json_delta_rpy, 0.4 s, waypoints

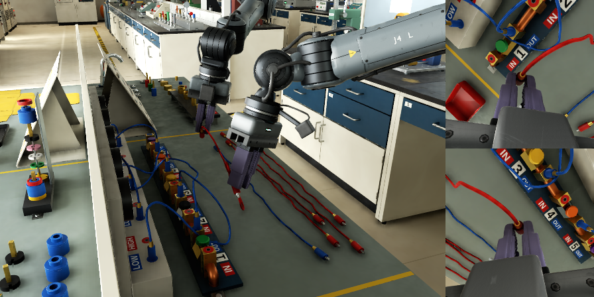R 277 -84 150, 20 -1 -98, 87 -46 18, 11. L 293 213 149, 34 8 -94, -82 -47 -34, 11. Base. Camera 535 837 493, -29 -87 -39, -95 32 0

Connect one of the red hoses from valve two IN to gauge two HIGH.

{"right": {"position": {"x": 46.7, "y": 101.4, "z": 25.3}, "rotation": {"roll": 18.7, "pitch": -7.1, "yaw": -9.6}, "grip": 0.00}, "left": {"position": {"x": 55.8, "y": -0.8, "z": 25.7}, "rotation": {"roll": -20.4, "pitch": -6.0, "yaw": 16.6}, "grip": 0.00}, "base": {"forward": 0.1, "left": 0.0, "turn_left": 0.0}}
